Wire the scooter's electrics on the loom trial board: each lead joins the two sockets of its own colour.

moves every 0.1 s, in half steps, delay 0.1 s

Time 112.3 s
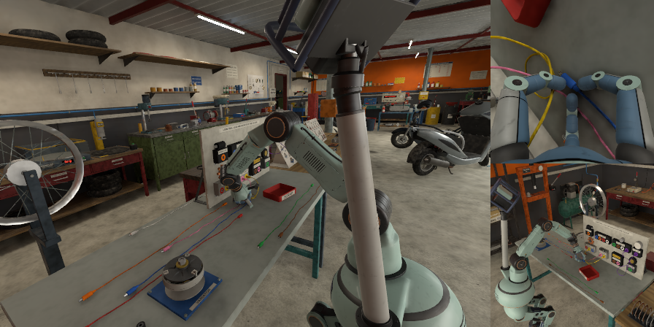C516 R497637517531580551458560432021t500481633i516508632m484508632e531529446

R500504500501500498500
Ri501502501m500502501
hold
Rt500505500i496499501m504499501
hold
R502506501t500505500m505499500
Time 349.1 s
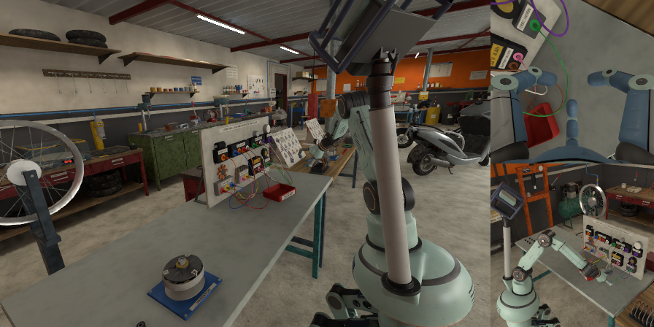C516 R587606589446568549566571476048t500468633i528516633m473515633e609517485

hold
hold
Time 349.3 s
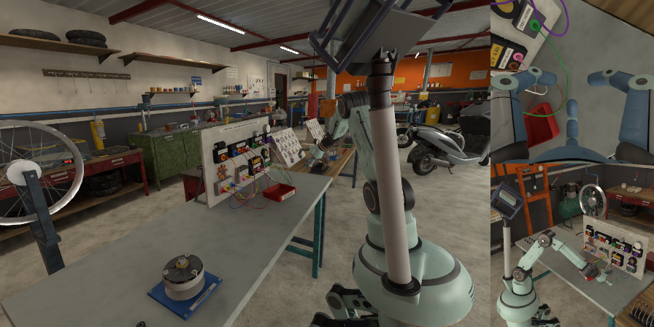C516 R587606589446568549566571476048t500468633i528516633m473515633e609517485

done
